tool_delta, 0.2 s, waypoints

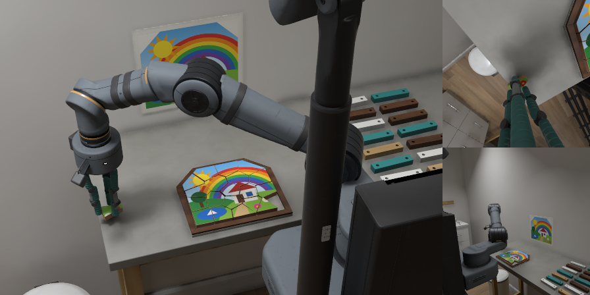R -281 1121 1133, 0 100 0, 91 0 41, 28. Base. Camera 1947, -1 64 77, 100 2 0

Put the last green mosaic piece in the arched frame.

R493522483500500510472 B500500500
